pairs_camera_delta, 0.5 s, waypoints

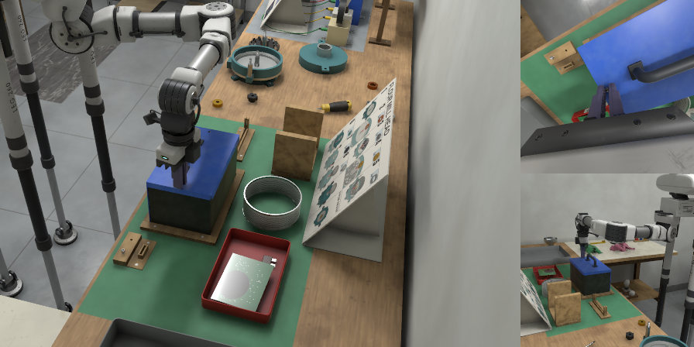R -182 17 1230, -7 76 64, 41 -56 72, 8. Base. Camera 967, 7 -77 -64

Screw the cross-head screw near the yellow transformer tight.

position x=+1 y=+0 z=+0 rotation rx=-3.8 ry=+43.0 rz=+36.2 grip=-8 | base forward=+0 left=+0 turn_left=+0.0
